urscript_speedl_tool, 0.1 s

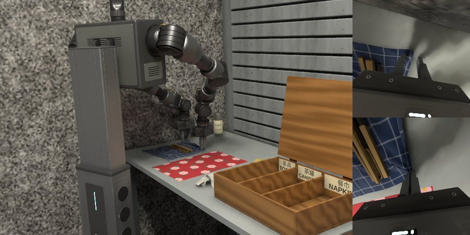R 108 620 2123, -4 100 8, 87 0 49, 3. L 22 623 2299, 3 100 1, 87 -3 48, 30. Base. Camera 639, -1 21 98, 100 6 0

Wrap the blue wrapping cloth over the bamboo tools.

speedl(in_tool([0.000, 0.000, 0.000, 0.00, 0.00, 0.00]), a=5) # right
rq_move(255) # right
speedl(in_tool([0.003, -0.005, 0.009, 0.00, 0.00, 0.00]), a=5) # left
rq_move(186) # left
set_base([0.000, 0.000, 0.00])
